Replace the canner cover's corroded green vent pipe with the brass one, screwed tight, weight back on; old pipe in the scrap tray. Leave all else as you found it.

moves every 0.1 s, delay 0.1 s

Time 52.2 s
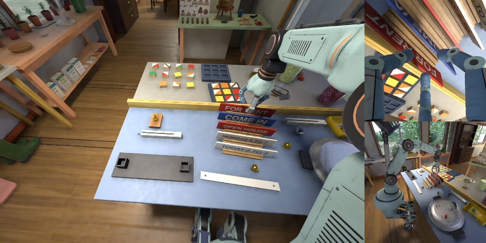C554 R571605351501600500401501484043t500470646i526515647m474515647e559520267 E515554

R445500503500485501500
R445500503500485501500
R445501504500485501500
R444501504500485500500
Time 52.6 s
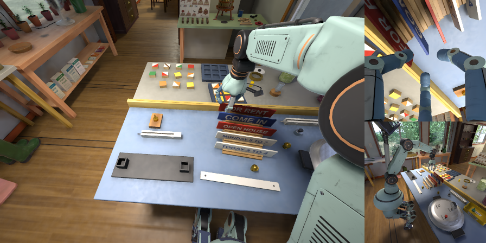C554 R546605352500600500407501463043t500470646i526515647m474515647e551519268 E515554

R445503504500485500500
R445505504500485501500
R446509504500485501500
R446511505500485501500
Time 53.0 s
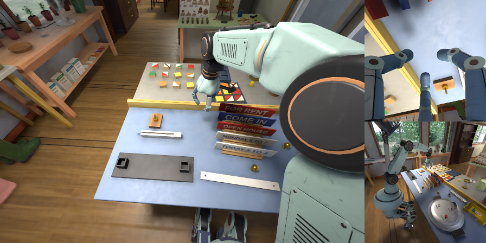C554 R522607354501600500418501443043t500470646i526515647m474515647e543522271 E515554

R447515505500485501500
R447517504500485500500
R448518504500485500500
R447518505500485501500
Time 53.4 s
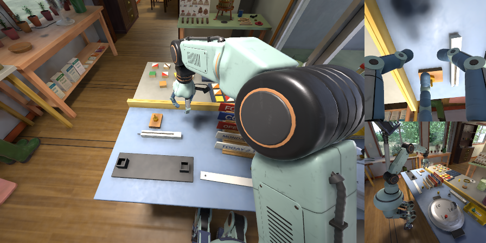C554 R499613356501600500433500426043t500470646i526515647m474515647e533529277 E515554

R448518505500485501500
R449518505501486501500
R450518505501486501500
R453517504500487500500
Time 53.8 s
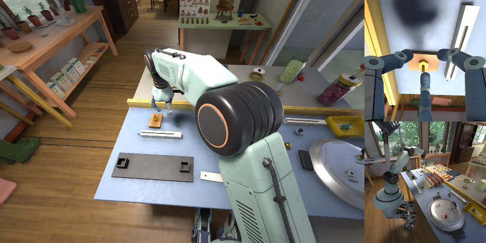C554 R477621358500600500451500413043t500470646i526515647m474515647e520540283 E515554

R463513503500490500500
R475509503500493501500
R487504502501496501500
hold
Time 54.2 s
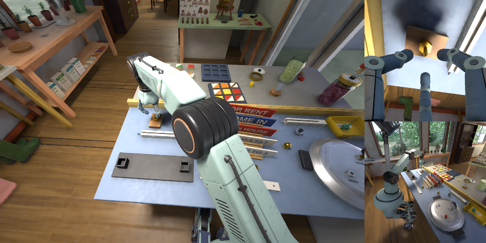C554 R463626360500600500464500407043t500470646i526515647m474515647e509552287 E515554

hold
hold
hold
R501503500500497500500t500501500i499500500
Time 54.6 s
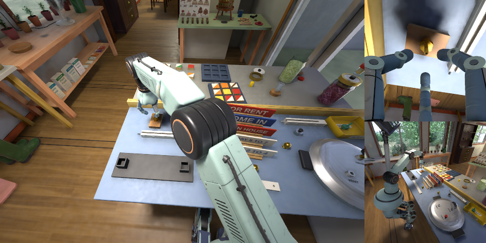C554 R462627360500600500464500407043t500470646i526515647m474515647e509553287 E515554

R502507500500494500500t500504499i495497498m505497498
R504512500500490500500t500503500i497498500m503498500
R504515499500488500500t500504499i494496498m506496498
R503519499500488500500t500500501i500500501m500500501
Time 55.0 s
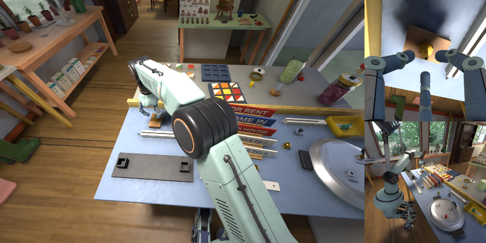C554 R463630360500600500475500403036t500473646i522513646m477513646e509553287 E515554

R501521500500490500500t500504499i495497498m505497498
R500519501500492500500t500499501i502501501m498501501
R500514500500494500500
R500507500
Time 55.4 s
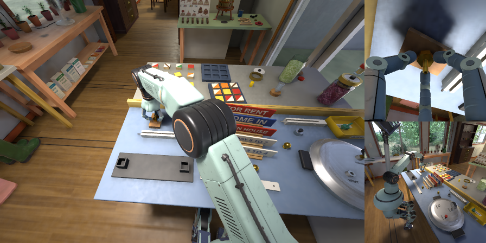C554 R464638360500600500488500401032t500475646i520512646m479512645e509555288 E515554

hold
hold
Rt500506500i495497500m505497500
Rt500503500i499499500m501499500
Rt500506498i493496498m507496498
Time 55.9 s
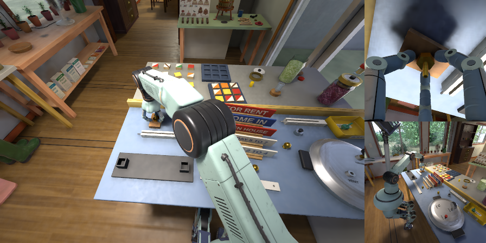C554 R464639360500600500490500401034t500475647i522512647m478513646e509555289 E515554

Rt500506500i496498500m504498500
Rt500505500
Rt500499501i501501501m499501501
Rt500503498i494496497m505497497
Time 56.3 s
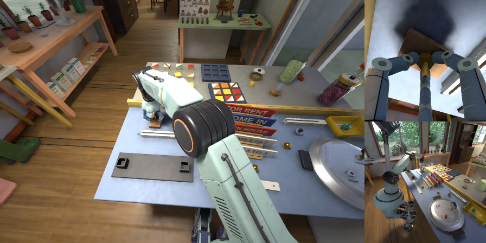C554 R464639360500600500490500401024t500481647i517510647m482510646e509555289 E515554

Rt500508495i488493493m512493493
Rt500512494i485491491m515491492
Ri486492492
Rt500510495
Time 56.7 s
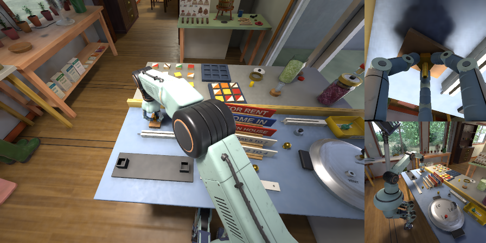C554 R464640360500600500490500401021t500482645i516509645m484509645e509555289 E515554

hold
Rm513493493
R500498500
R500489500
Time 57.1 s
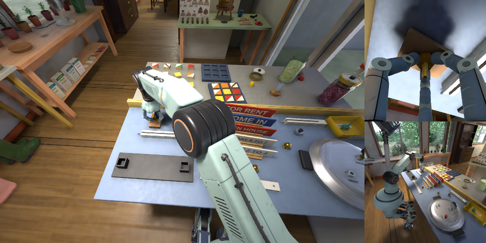C554 R464639360500600500490500401021t500482645i516509645m484509645e509555289 E515554

R501479499
R507472497500501500500
R515471494500503500500
R528474490500505500500
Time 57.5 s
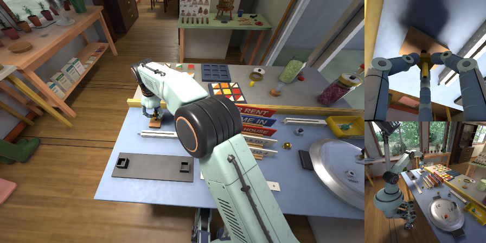C554 R466630359500600500489500401021t500482645i516509645m484509645e511551287 E515554

R540479485499507500500
R546481482499509500500
R548482481500509500500
R548482481500509499500
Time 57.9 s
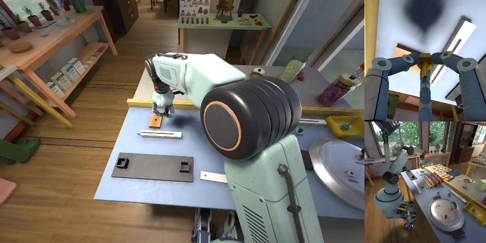C554 R483621352499600500477500403021t500482645i516509645m484509645e522535280 E515554

R548482481499509499500
R548482482499509499500
R548483482499509500500
R549486481500509500500
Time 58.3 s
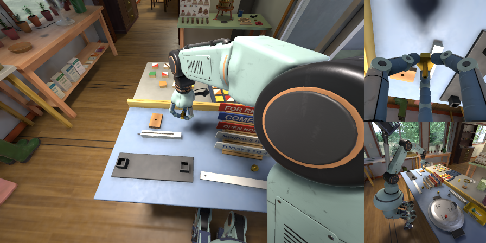C554 R503613344500600500465500406021t500482645i516509645m484509645e534522270 E515554

R550489481500509499500
R550491481499509499500
R550494482499509499500
R550498482500509499500
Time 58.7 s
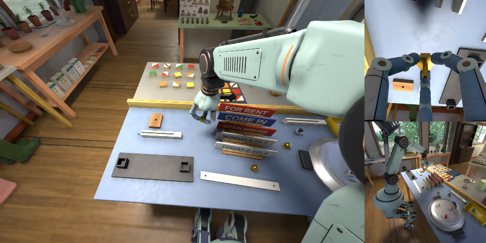C554 R525609336500600500452500412021t500482645i516509645m484509645e545514259 E515554

R551501482500509500500
R551502482499509500500
R551502482499509499500
R550502482500509499500
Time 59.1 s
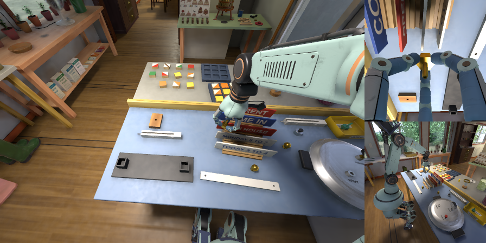C554 R547609327499600500441500420021t500482645i516509645m484509645e551509250 E515554

R551502482500509499500
R551502482499508499500
R551502482499508499500
R551503482500509499500
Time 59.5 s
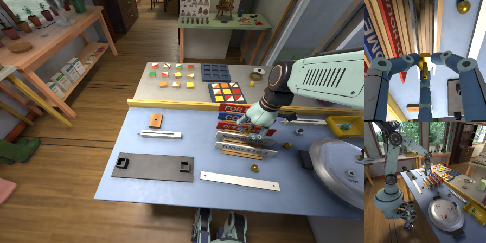C554 R569610319499600500431499428021t500482645i516509645m484509645e555507244 E515554

R551503482500509499500
R551502482500509499500
R551502482500509499500
R551503482499509499500
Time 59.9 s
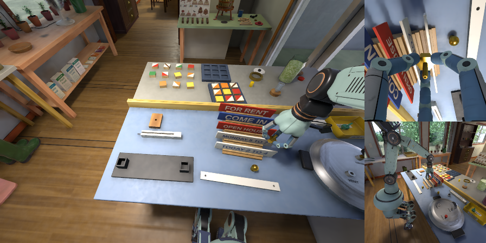C554 R591611311499600501421500438021t500482645i516509645m484509645e557507242 E515554

R551504482499509499500
R551504483500509499500
R551504483500509499500
R551505483500509499500
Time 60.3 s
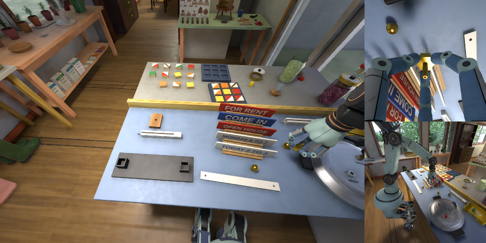C554 R613613303500600500414500449021t500482645i516509645m484509645e563508244 E515554

R552505484500508499500
R552506484499508500500
R551506483499509500500
R552506483500509499500
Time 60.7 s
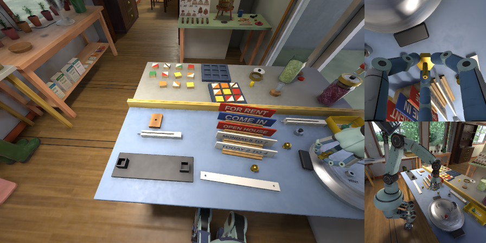C554 R635615295499600500408499461021t500482645i516509645m484509645e572512248 E515554

R550505483500509499500
R548505484500509499500
R545505485500508499500
R536504488500506499500
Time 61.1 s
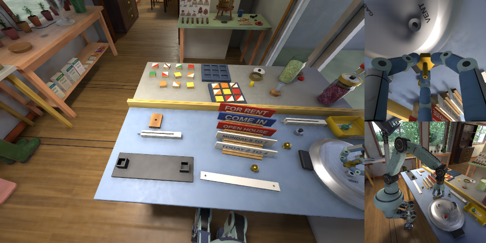C554 R657618288499600500404499474021t500482645i516509645m484509645e585518250 E515554

R525503492500504499500
R512501496
R503500499
hold
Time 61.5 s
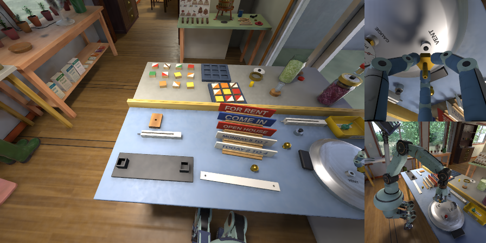C554 R666619285500600500402500478021t500482645i516509645m484509645e593522251 E515554

hold
R500506499
R501513497
R501515498
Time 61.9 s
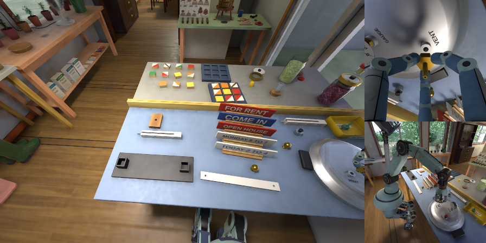C554 R666620285500600500402500478021t500482645i516509645m484509645e593522251 E515554

R500512499
R500507500
R500502500
hold
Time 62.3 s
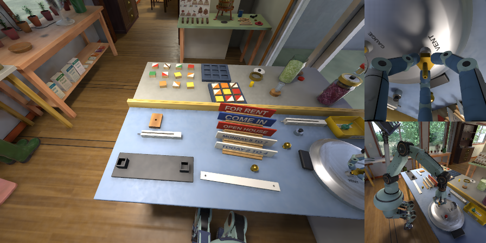C554 R666625284500600500402500478021t500482645i516509645m484509645e595524251 E515554

hold
R500501500
R500503500
R500505500
R500505500
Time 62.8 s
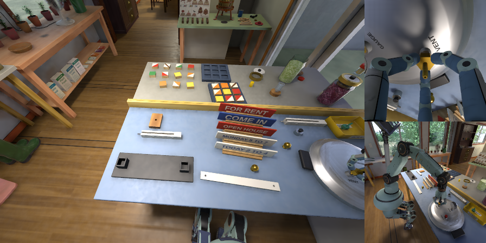C554 R666626284500600500402500478021t500482645i516509645m484509645e595524252 E515554

R500505500
R500506500
R500506500
R500500500
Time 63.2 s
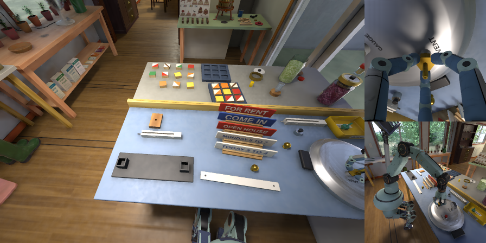C554 R666627284500600500402501478020t500482645i516509645m484509645e595524252 E515554

R500499500
hold
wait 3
R500500500500513500500
R500500500500527500500
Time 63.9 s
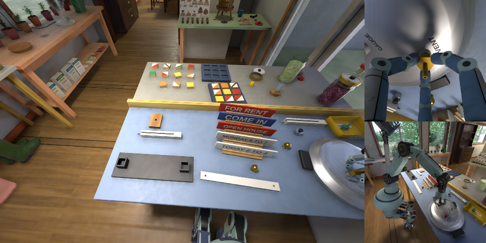C554 R666627284500600500402500478020t500482645i516509645m484509645e595524252 E515554

R500500500500540500500
R500500500500550500500
R500500500500555500500
R500500500500556500500
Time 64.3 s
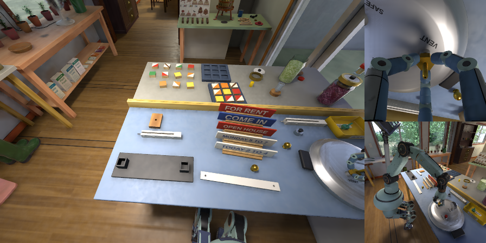C554 R666627284500600500406500533020t500482645i516509645m484509645e595524252 E515554

R501500500500556501500
R501500500500556501500
R500500500500557500500
R500501500500557500500
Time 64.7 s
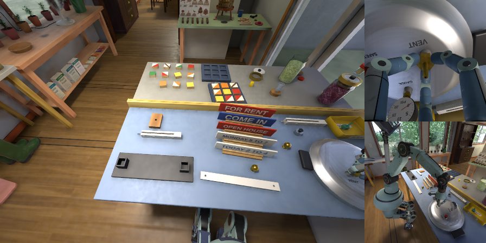C554 R666627284500600500461500592021t500482645i516509645m484510645e595524252 E515554

R501501500500556500500
R501500500500556500500
R500500500500556500500t500509496i486494493m512491493
R500501500500556500500
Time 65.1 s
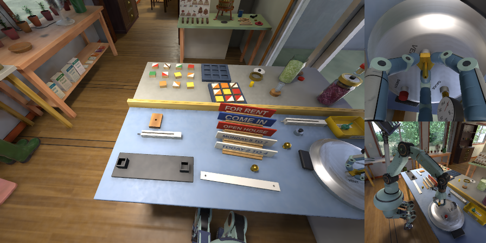C554 R666627284500600500543500590020t500482645i516509645m484510645e595524252 E515554

R501501500500556500500
R501501500500557500500
R501501500500557500500
R500501500500557500500
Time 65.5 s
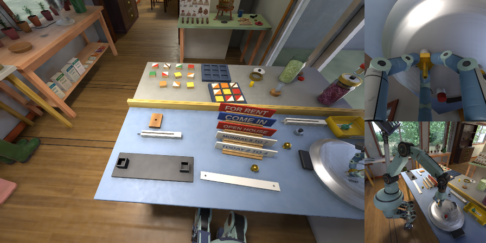C554 R666627284500600500596500529021t500482645i516509645m484509645e596525252 E515554

R500501500500556500500
R500501500500556500500
R500501500500556500500
R500501500500556500500
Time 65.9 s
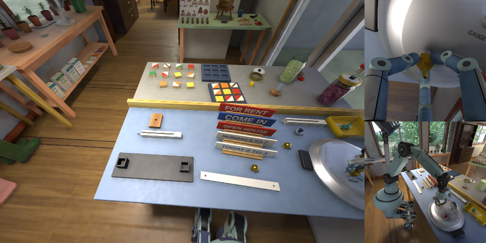C554 R666627284500600500585500448021t500482645i516509645m484509645e596525252 E515554

R500501500500557500500
R500501500500556500500
R500501500500556500500
R500501500500556500500
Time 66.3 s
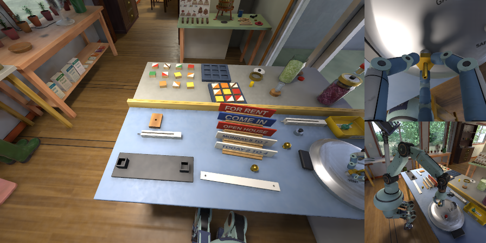C554 R666627284499600500519500402021t500482645i516509645m484509645e596525252 E515554

R500501500500556500500
R500501500500554500500
R500501500500546500500
R500501500499534500500
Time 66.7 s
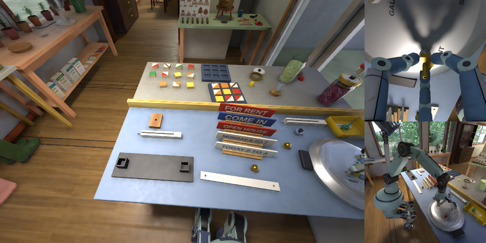C554 R666628284500600500441500419021t500482645i516509645m484509645e596524252 E515554

R500501500499519500500
R500501500500506500500
Rt500510496i487493494m513493494
hold
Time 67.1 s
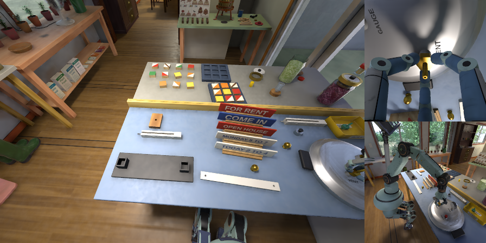C554 R666628284500600500418500443021t500482645i516509645m484509645e595524252 E515554

Rt500507497i490495495m510495495
R500501500500499500500t500502499i497498499m504498499
R500501500500498500500t500499500i501500500m499500500
Rt500497500i503502500m497501500
R501501500500495500500t500496500i503502500m497502500
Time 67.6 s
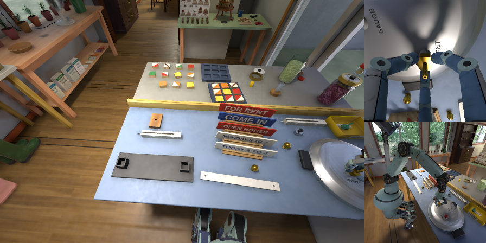C554 R666627284500600500419500442023t500480645i517510645m482509645e595524252 E515554

R500500500500482500500
R500500500500468500500
R500500500500456500500t500498500i502501500m499501500
R500500500500448500500t500498501i502501501m498501501
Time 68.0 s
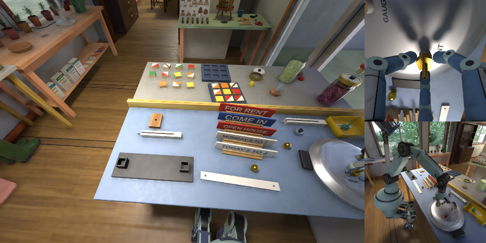C554 R666628284500600500443500418030t500477645i519511645m480511645e596524252 E515554

R500500500500445500500t500498501i502501501m498501501
R500500500500444500500i502501501m498501501
R500500500500443500500t500499500
R500500500500444500500t500499500m499501500
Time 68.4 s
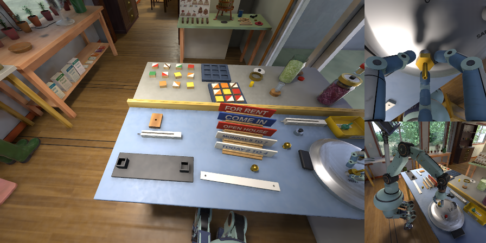C554 R666628284500600500521500402034t500475646i522512646m478512646e596525252 E515554

R500500500500444500500i501501500
R500500500500444500500m499501500
R500500500500444500500
R500500500500444500500
